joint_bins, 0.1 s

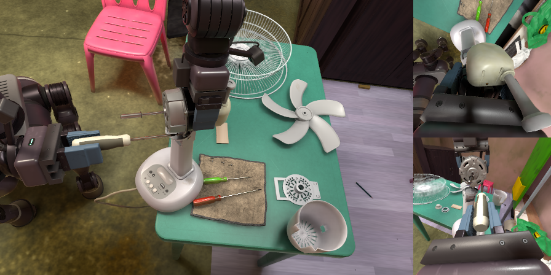R joints 71 7 -74 80 -31 -7 73, 525 327 1026, 21 98 -5, 92 -18 35, 25. L joints 64 103 -72 103 107 -58 91, 531 519 1053, 20 -15 -97, 96 -18 22, 74. Torso joints 246. Camera 788 368 1447, -42 30 -86, 43 90 10

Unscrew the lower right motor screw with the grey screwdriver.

134 130 121 128 95 124 124 0 128 128 128 128 128 128 128 176 128
